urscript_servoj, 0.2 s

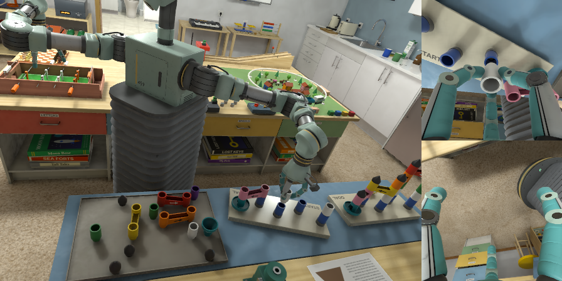R joints 96 25 74 115 36 124 -95, 164 -587 249, 0 0 -100, 0 100 0, 142, tips 0 -82 147, 71 41 147, -71 41 147. L joints 101 125 -96 106 -134 116 -66, 110 655 136, 0 1 -100, 99 -15 0, 25, tips 0 20 146, 18 -11 146, -18 -11 146. Torso joints 329. Base. Camera 906 669 777, -76 -33 -55, -50 85 17
servoj([1.6696, 0.4290, 1.2956, 2.0138, 0.6321, 2.1648, -1.6551]) # right
rq_move(0) # right
set_thumb([0.000, -0.082, 0.147]) # right
set_index([0.071, 0.041, 0.147]) # right
set_middle([-0.071, 0.041, 0.147]) # right
servoj([1.7573, 2.1877, -1.6744, 1.8442, -2.3367, 2.0159, -1.1594]) # left
rq_move(210) # left
set_thumb([0.000, 0.020, 0.146]) # left
set_index([0.018, -0.011, 0.146]) # left
set_middle([-0.018, -0.011, 0.146]) # left
set_torso([0.329])
set_base([0.000, 0.000, 0.0000])

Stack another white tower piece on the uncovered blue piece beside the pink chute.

servoj([1.7800, 2.1881, -1.7211, 1.8378, -2.3381, 1.9806, -1.1435]) # left
rq_move(237) # left
set_thumb([0.000, 0.000, 0.135]) # left
set_index([-0.007, 0.004, 0.129]) # left
set_middle([0.007, 0.004, 0.129]) # left
set_base([0.000, 0.000, 0.0001])
